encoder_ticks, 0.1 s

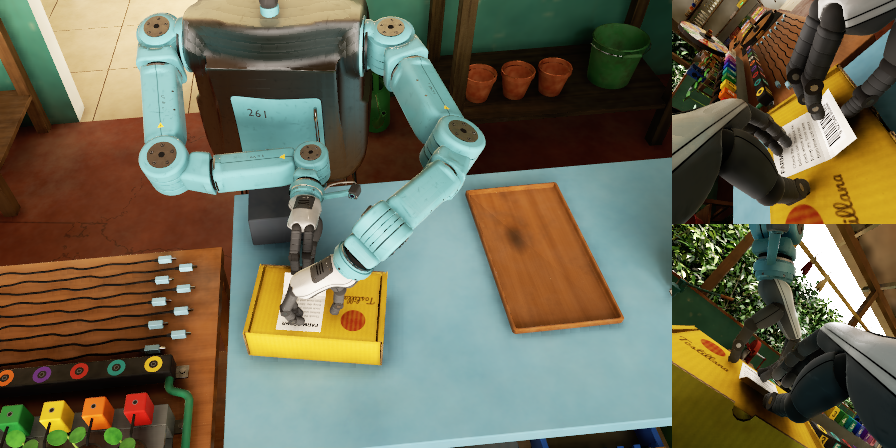R joints 81 -7 -92 93 -12 -102 93, 558 116 957, 71 2 -71, 71 -7 70, 19, tips 16 29 124, 21 62 125, 5 63 125. L joints 91 29 -66 62 99 -75 -46, 632 143 944, 1 -1 -100, -26 96 -1, 44, tips 15 -17 124, 21 -76 125, 4 -76 125. Torso joints 226. Base. Camera 1219 270 1796, -68 -10 -73, -10 99 -4
2974,1967,1005,3106,1912,889,3112,19,16,29,124,21,62,125,5,63,125,3087,2374,1299,2755,3176,1193,1527,44,15,-17,124,21,-76,125,4,-76,125,226,0,0,2048

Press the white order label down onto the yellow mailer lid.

2973,1965,1006,3119,1912,876,3108,21,15,27,124,21,63,126,5,63,125,3077,2364,1289,2737,3170,1193,1518,52,15,-16,125,21,-82,126,4,-83,127,225,0,0,2048
